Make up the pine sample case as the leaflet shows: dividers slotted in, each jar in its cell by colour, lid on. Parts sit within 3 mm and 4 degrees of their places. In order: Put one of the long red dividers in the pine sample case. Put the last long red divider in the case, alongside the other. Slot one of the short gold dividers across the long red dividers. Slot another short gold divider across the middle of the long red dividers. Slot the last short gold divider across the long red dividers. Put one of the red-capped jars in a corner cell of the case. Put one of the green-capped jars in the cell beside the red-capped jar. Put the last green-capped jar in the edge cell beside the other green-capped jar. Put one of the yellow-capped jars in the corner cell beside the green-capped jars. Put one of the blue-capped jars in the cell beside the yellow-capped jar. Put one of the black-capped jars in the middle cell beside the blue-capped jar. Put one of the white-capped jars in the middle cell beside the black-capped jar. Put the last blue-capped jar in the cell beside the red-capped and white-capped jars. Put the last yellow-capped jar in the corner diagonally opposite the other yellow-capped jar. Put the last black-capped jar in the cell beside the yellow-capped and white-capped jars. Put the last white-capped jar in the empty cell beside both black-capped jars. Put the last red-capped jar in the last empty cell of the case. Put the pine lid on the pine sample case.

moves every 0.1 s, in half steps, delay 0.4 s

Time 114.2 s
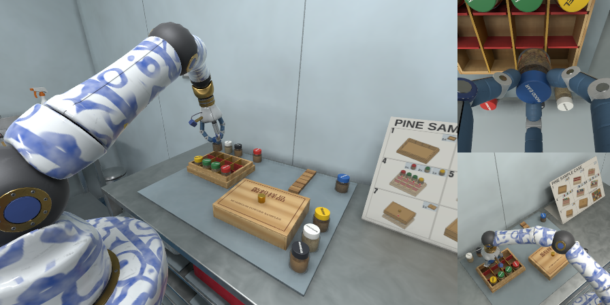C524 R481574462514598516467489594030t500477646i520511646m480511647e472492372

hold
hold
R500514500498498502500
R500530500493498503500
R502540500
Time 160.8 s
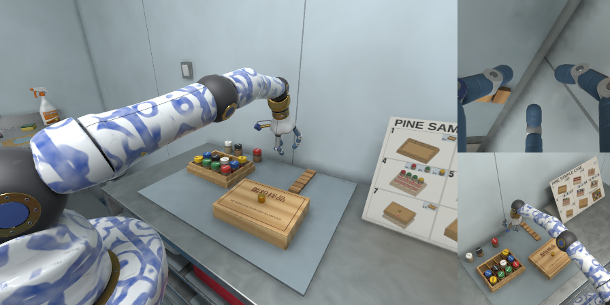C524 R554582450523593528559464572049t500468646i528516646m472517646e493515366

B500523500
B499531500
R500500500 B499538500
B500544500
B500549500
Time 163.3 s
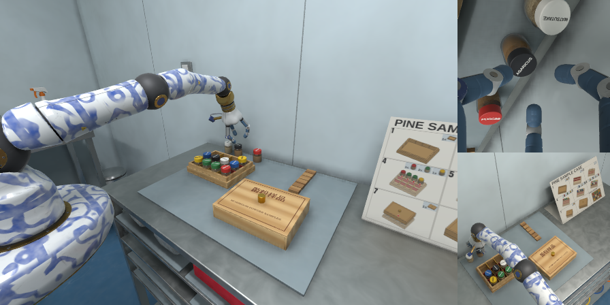C524 R509583488523593528560464572049t500468646i528516646m472517646e447516405

R500524502
R500512500
hold
R500500500
hold
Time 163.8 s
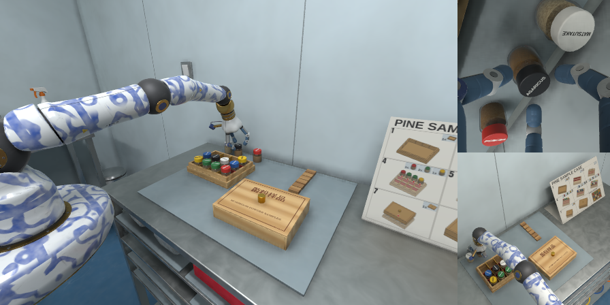C524 R508592488523594527560465572049t500468646i528516646m472517646e448520405

hold
hold
hold
R498498500
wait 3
Rt500504500i496498500m504498500
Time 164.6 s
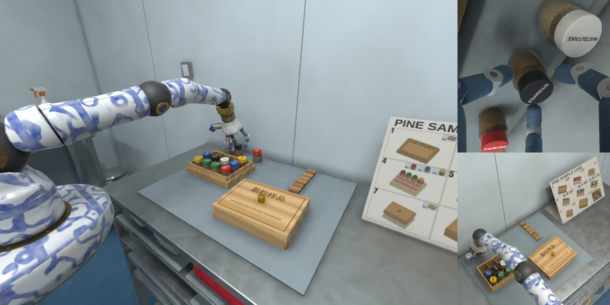C524 R508593488523594527560465572049t500468646i528516646m472517646e448520405

R500500500
Rt500504500i496498500m504498500
Rt500504500i496498500m504497500
Rt500504500i496498500m504497500
Rt500504500i496498500m504497500
Rt500499500i496497500m499500500
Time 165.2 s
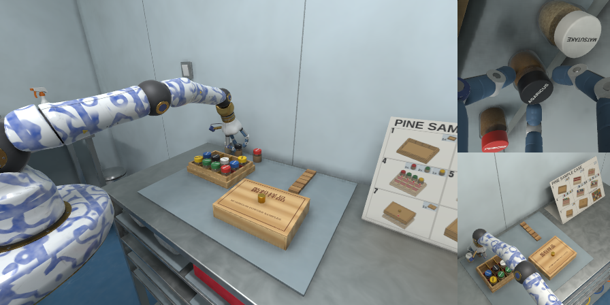C524 R508593488523594527560465572041t500472646i525514646m475515646e448520405

Rt500502500i497498499m503498499
Rt500506498i492496497m509495497
Rt500508497i491495495m511494495
R500490500i491495496
R500474500m510495496
R500460500500502502500
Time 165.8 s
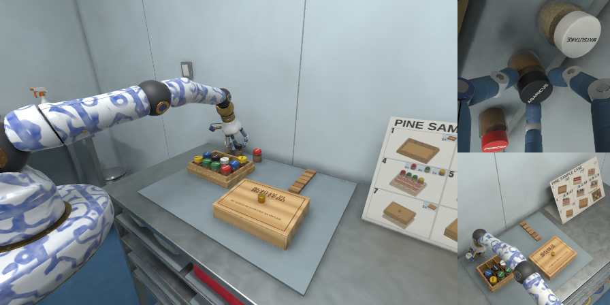C524 R508593488523594527560465572035t500474647i521512647m477513647e448520405

R498454498499506504500
R497456495499512506500t500507498i490496496m511495496
R496460489499524508500t500508497i488495495m512495495
R495466483498532510500i487495494m514494494
R494470477498534510500
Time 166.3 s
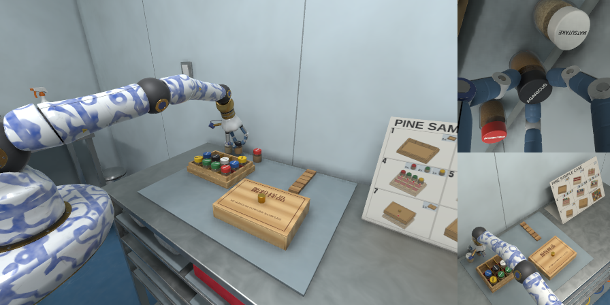C524 R508587488522594527561465571032t500476646i521511646m479511646e447518405

R493476472496534509500
R494478468496534509500
R492482466496536509500
R491486462496536509500
R489492461497534507500
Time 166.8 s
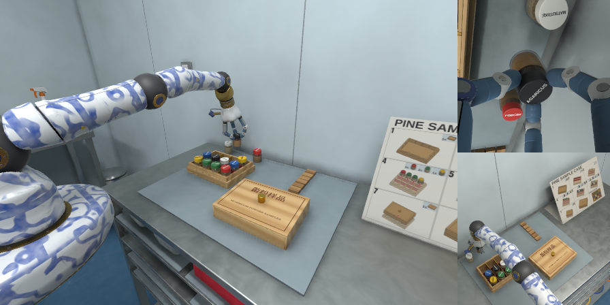C524 R507578484521596520579471554031t500477646i520511646m479512646e446513405

R491496462497536507500
R491496462497536507500
R491498462495536505500
R491498462495536505500
R491498462495536505500
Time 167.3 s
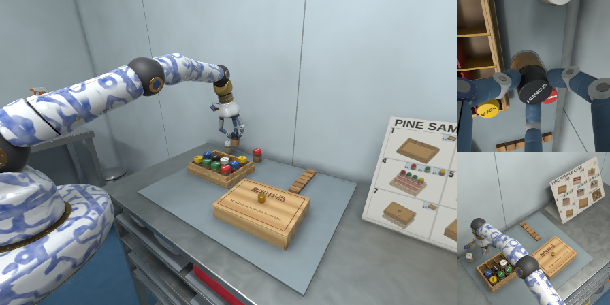C524 R505574474519598510595479525031t500477646i520511646m479512646e446503400

R491500462495534503500t500508497i487496495e503480484
R493500464495532503500e503482484
R493498472497528504500
R496502481498520502500
R498504489498512500500
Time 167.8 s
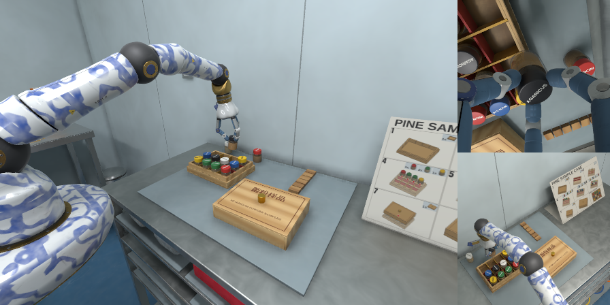C524 R502574463516599500598484491031t500477646i520511646m479512646e446495396

R499500496
hold
hold
hold
R500502500499500496500
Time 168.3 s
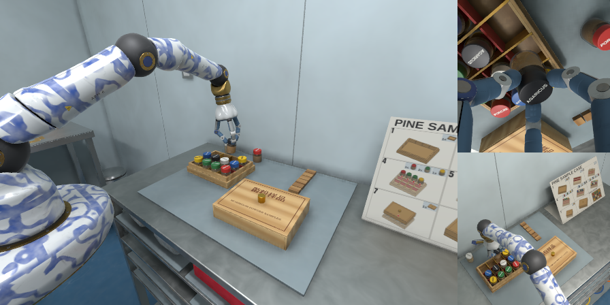C524 R501575457514599495595485473031t500477646i520512646m479512646e446493395

R498504500498502491500
R496506501496504487500
R496508501497504483500i486496495m515495494
R498512500497504485500
R498512500498504491500
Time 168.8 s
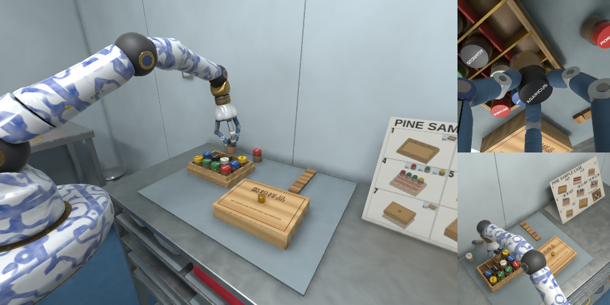C524 R501575457517598494594482472031t500477646i520512646m479512646e445492395

R498510500
hold
hold
hold
R500512498500500498500
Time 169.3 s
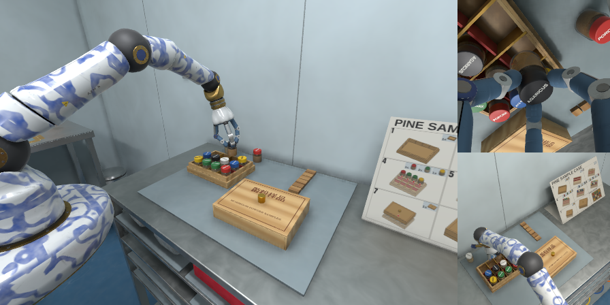C524 R501578457527596491591472470031t500478646i520512646m479512646e442490398

R500524498
R500532500502500498500
R500536500
R500536500
R500536500
R500528500
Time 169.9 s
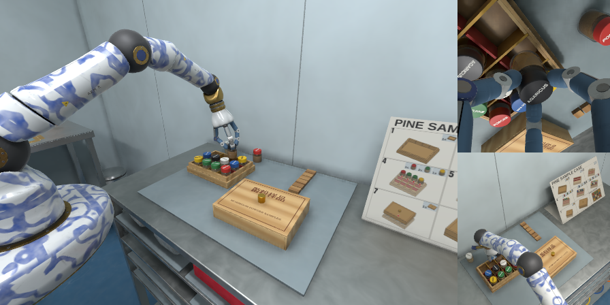C524 R501582457528596491591471470031t500478646i520512646m479512646e442491398

R500518500
hold
hold
R500500498
hold
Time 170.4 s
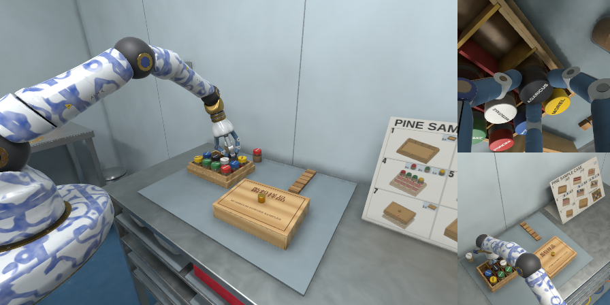C524 R501591457528596492591471469031t500478646i520512646m479512646e443495400

Rt500505498i489496495m511496496
Rt500502500i496499499m504499499
Rt500499500i501500500m499500500
Ri501501500m499500500
Rt500498500i501501500m499501500
Rt500497500i502501500m498501500
Rt500493501i505503500m495503500
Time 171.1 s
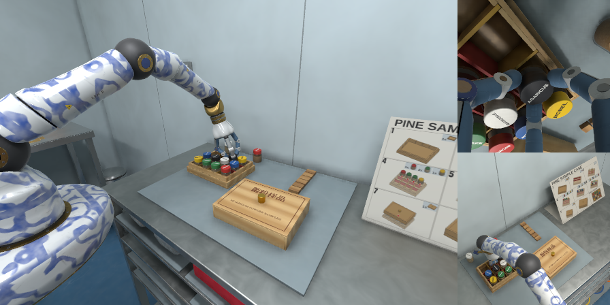C524 R501591457528596492591471469033t500478646i521513647m478513646e443495400

Rt500490501i505503500
Rt500488502i504502500
R498502502t500487502
R496500501t500487502m499500500
R495486503t500487503
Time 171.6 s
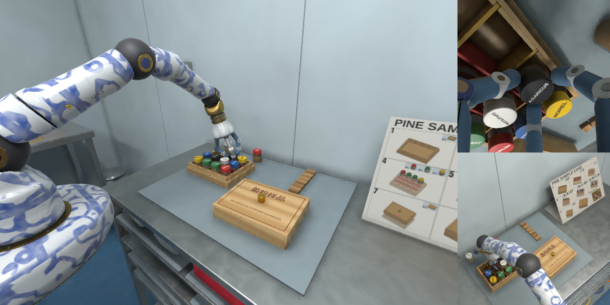C524 R501591456528596492591471469041t500475645i526516647m474516647e443495400

R498472502498498500500t500488503
R499462504500490500500t500499501
R498462510502482502500t500505499
R498470520500474502500t500507499
R498480532500468502500
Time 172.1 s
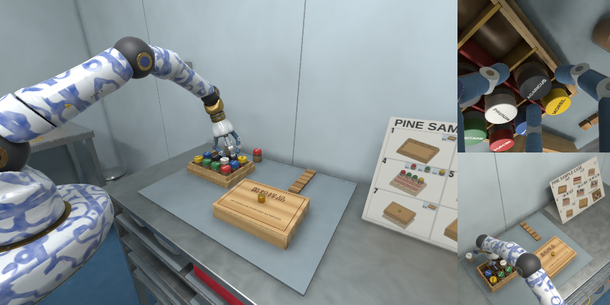C524 R501588457528596492591471470053t500461647i528516647m472516647e442493399

R496490540502466502500
R496496542502466502500
R496498542502466500500
R496500542502464498500
R496500542502464498500
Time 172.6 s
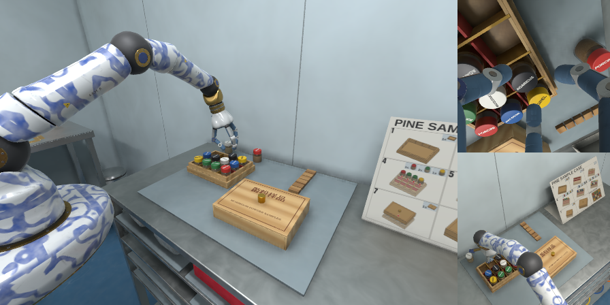C524 R500581464527596500596473494049t500467647i528516647m472516647e442492398

R496498542504466499500
R496500542504466499500
R496500540503466496500
R496500542503466496500
R496498542503466494500
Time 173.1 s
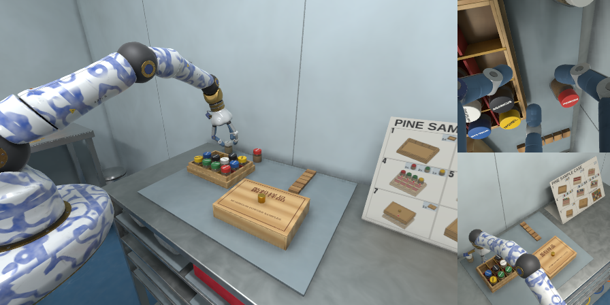C524 R499581476526596510593473525049t500467647i528516647m472516647e444498401

R498500542503466494500
R496500540503466494500
R496500542503466493500
R496500542504466491500
R497508538503468493500
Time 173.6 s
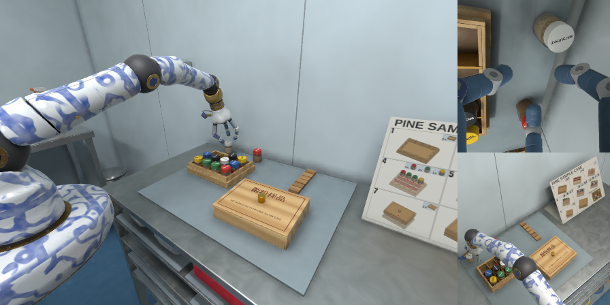C524 R498581487524595520579469553049t500467647i528516647m472516647e444506405

R498514532503472493500
R500516520503480494500
R500514510503488496500
R500510502502494498500
hold
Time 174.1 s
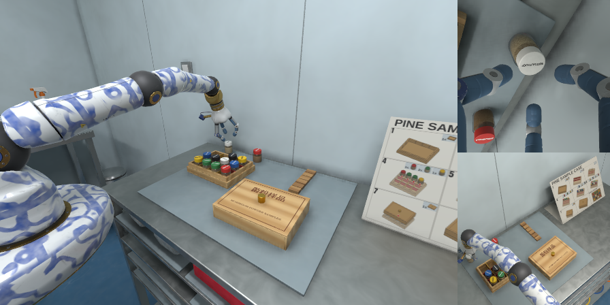C524 R496583498522593530557463573049t500467647i528516647m472516647e442516409

hold
hold
R498512498
R497522495498500502500
R498526498
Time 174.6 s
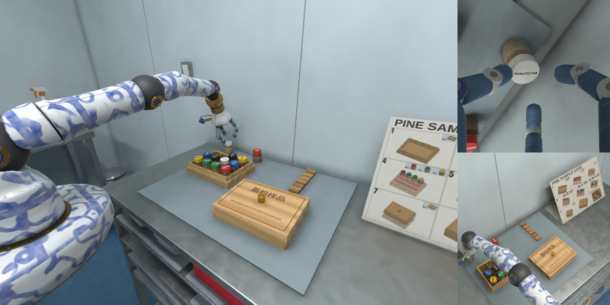C524 R496585499522592532552461576049t500467647i528516647m472516647e442516409

R500528500
R500524500
R500518500
R500510500
hold
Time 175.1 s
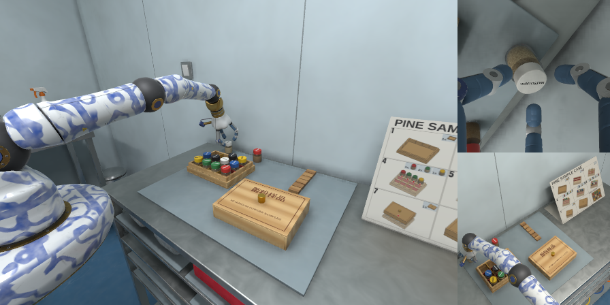C524 R496591499521593531552462576049t500467647i528516647m472516647e443519409

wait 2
Rt500505500i496497500m504497500
hold
Rt500505500i496497500m504497500
Rt500505500i495498500m505498500
Rt500505500i495498500m505498500
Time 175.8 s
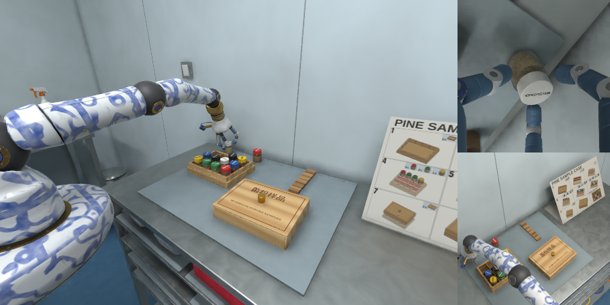C524 R496593499521593531552462576049t500467647i528516647m472516647e443520409

Rt500501500i495498500m502499500
Rt500501499i498499499m502498499
Rt500505498i494496497m508495497
Rt500510497i489494495m513493495
Rt500508497i490495496m511494495
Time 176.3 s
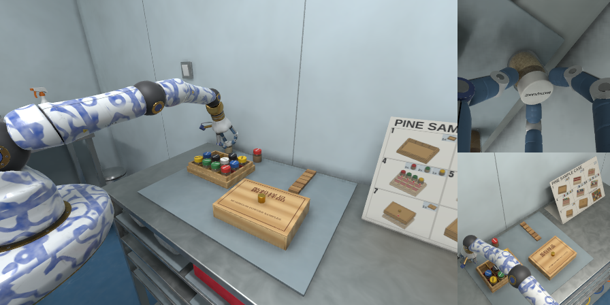C524 R496593499521593531552462576035t500475647i522513647m477513647e443520409

R500492500t500506498
R500474500
R498460498500502500500
R498454498500506500500
R499456496499514504500t500507497i488496495m512495495
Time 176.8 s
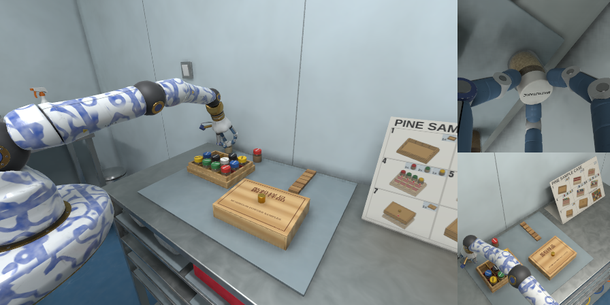C524 R496593499521593531552462576032t500477646i521511646m478512647e443520409

R498462491497524507500t500508497i487495495m513494495
R497468483497530507500t500509497i486495494m514493494
R496470479497534507500
R497472471497536507500i486495494e502476490
R494480468497536506500m515493494
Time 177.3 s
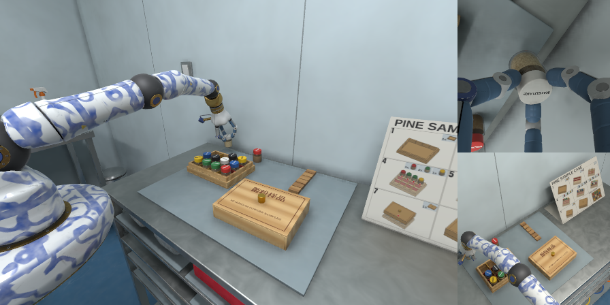C524 R496583498522593529559464572031t500477646i521511646m479512646e441516410

R494482466497534506500
R495486464497534506500
R495490464497536506500
R493494462495536503500
R493496462495536503500
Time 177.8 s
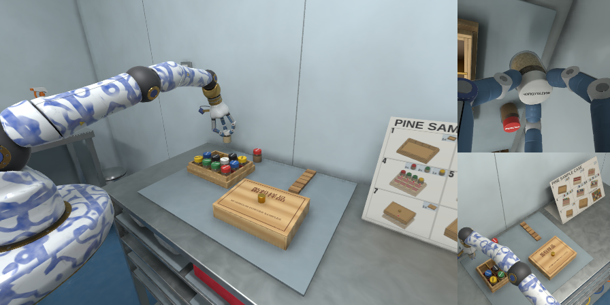C524 R495576491524595519581469550031t500478646i520511646m479512646e441507407

R493498462498536502500
R495500462498536502500
R495498462498534502500i485496494m515494494
R495498462496534499500
R493498462496536497500
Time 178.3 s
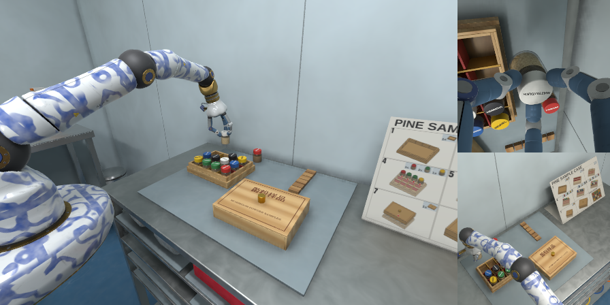C524 R494574481525596508594473520031t500478646i520511646m479512646e440498404

R493500464498536498500
R494500466498532498500
R495504473498526498500
R497506485498520498500
R499506494498512500500
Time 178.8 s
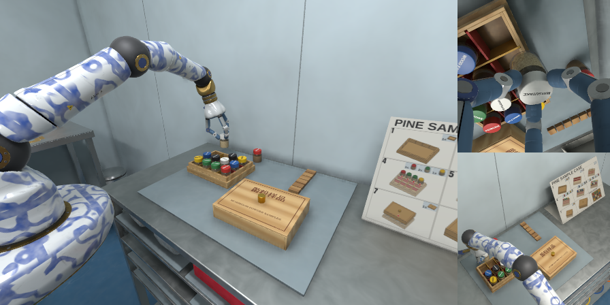C524 R492574470527596497595472488031t500478646i520512646m479512646e438491401

R500504498
hold
hold
R498514500502500498500
R498530500505502497500
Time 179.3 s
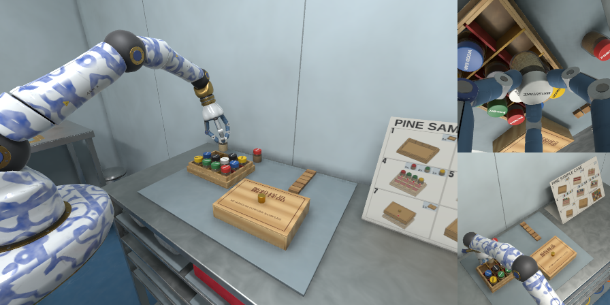C524 R492575465528596491591471471031t500478646i520512646m479512646e437491402

R500540500504500499500e509508498
R500542500e512516500
R500544500
R500542500t500507497m516495493
R500532500
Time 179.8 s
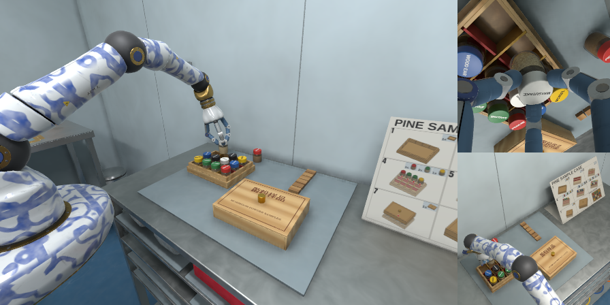C524 R491580465529595492590470470031t500478646i520512646m479512646e438491402

R500522498
R500510500
hold
hold
R500502500t500505498i488497496m512495496
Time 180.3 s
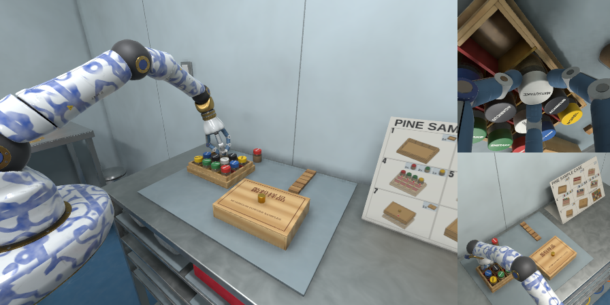C524 R491591465528596492591471470031t500478646i520512646m479513646e439496403

Rt500502500i496499499m504498499
Rt500499500i501500500m499500500
Rt500498500i501500500m499501500
Rt500497500i501501500m499501500
Rt500496500i501501499m498501499
Rt500492501i505503500m495502500
Rt500488501i505503500m495502500
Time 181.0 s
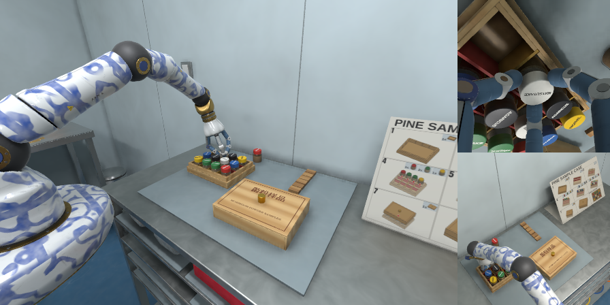C524 R491591465529596493591470470033t500478646i522513647m478514647e439496403

Rt500486502
Rt500486503
R498498502t500486503
R496486501500500500500t500485504i501500500
R498470502t500486503
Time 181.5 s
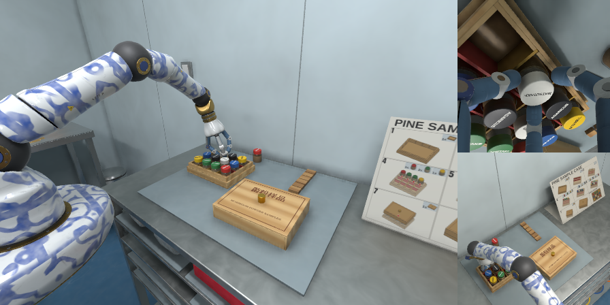C524 R492591465529596493591470470042t500475644i526516647m473516646e439496403

R506462501500490500500t500498501
R515462499500480500500t500506499
R526470501500472500500t500508499
R538480503500468502500
R548490505502466500500
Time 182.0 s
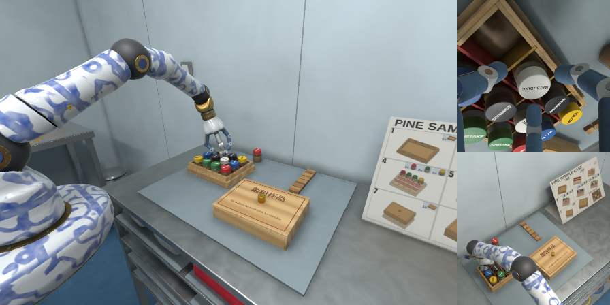C524 R491587465529595493591470471055t500459648i528516647m472517647e439493402

R550496503502464498500
R548498505500464498500
R548500505500466498500
R550500505501466496500
R548500505501464496500
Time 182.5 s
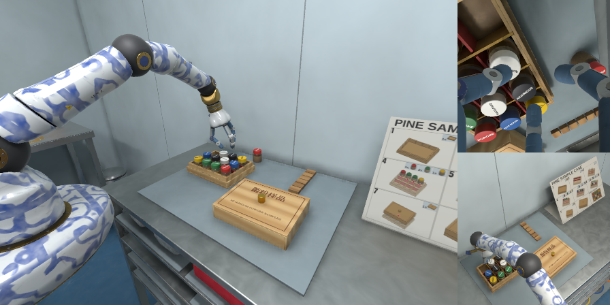C524 R501581466529596502596471498050t500467647i528516647m472517647e444494398

R548500505503464496500
R550500505503464494500
R550498505501466492500
R548500505501466492500
R544506504501468492500
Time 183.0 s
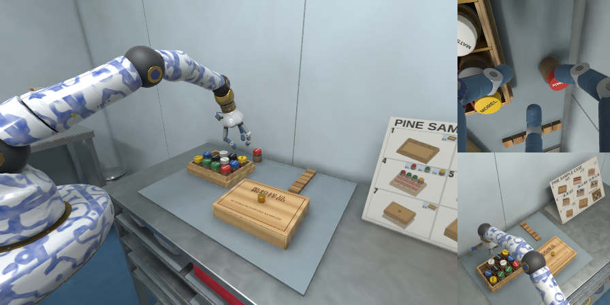C524 R514581468528595512590469529049t500467647i528516647m472517647e451502395

R538512503501470492500
R524516503501478494500
R512516502501488496500
R506510501501494496500
hold
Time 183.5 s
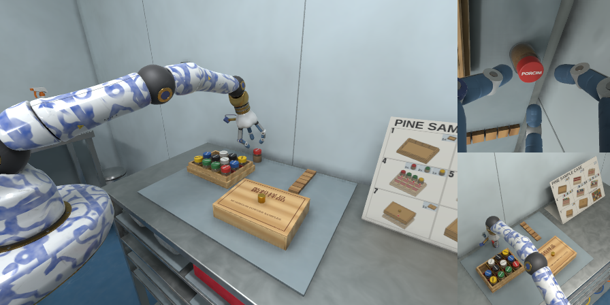C524 R527582470528593523575464556049t500467647i528516647m472517647e455514395

hold
hold
R496510499500500502500
R492522499497500504500
R494528499
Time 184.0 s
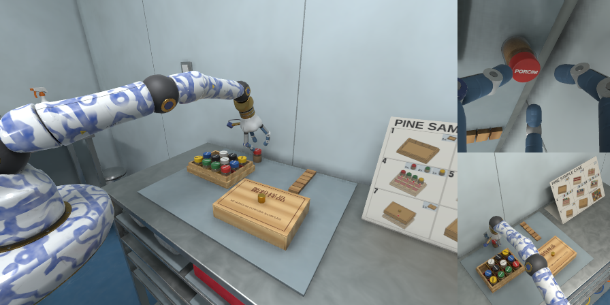C524 R529585470529592526568462562049t500467647i528516647m472517647e456516395

R498528502
R500524500
R500520500
R500510500
R500502500
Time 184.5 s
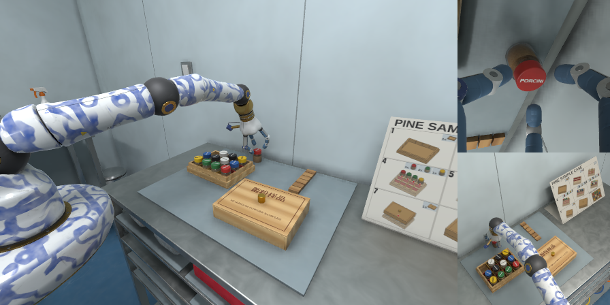C524 R528590470527593524569463563049t500467647i528516647m472517647e456519395

hold
hold
Rt500505500i496498500m504497500
hold
Rt500505500i496498500m504497500
Rt500505500i496497500m504498500
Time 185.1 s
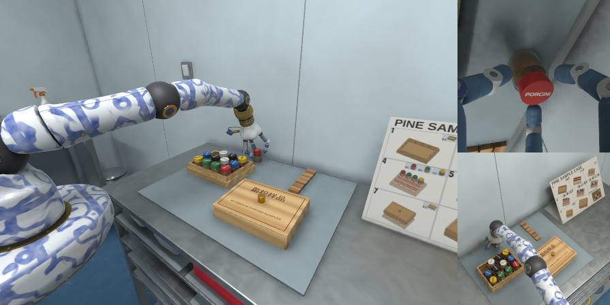C524 R528593470527593524569463563049t500467647i528516647m472517647e456520395

Rt500505500i496497500m504498500
Rt500505500i496498500m504498500
Rt500501500i499500500m501500500
Rt500504498i494497497m506497497
Rt500508496i489494495m511493495
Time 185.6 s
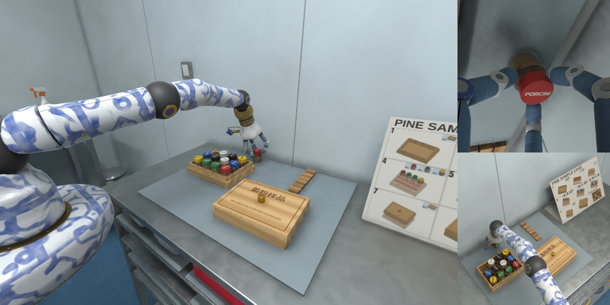C524 R528593470527593524569463563036t500474647i523513647m477513647e456520395

Rt500511495i485492493m514491493
R500490500m514493494
R500474500
R500460500500502500500t500508497
R498452500500506502500
R490448500499514504500
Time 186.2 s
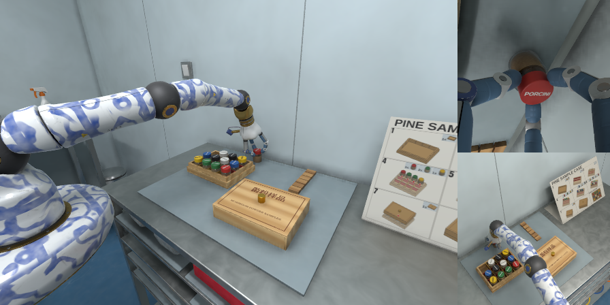C524 R528593470527593524569463563031t500478645i521511646m478511646e456520395

R475450501499524506500
R461456503499532508500
R450464505499534508500m515495494e486456499
R442474505499536506500e484450499
R438484505499536506500
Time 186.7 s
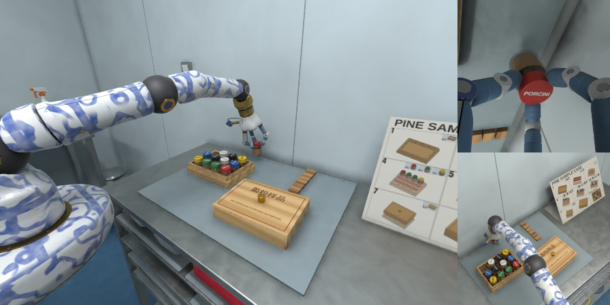C524 R527582470527594522574465557031t500478645i521511646m478511646e454513396

R436492504497536506500
R436496504497536504500
R436498506497536504500
R436498506499536504500
R436500506500536502500i486495494m515495494
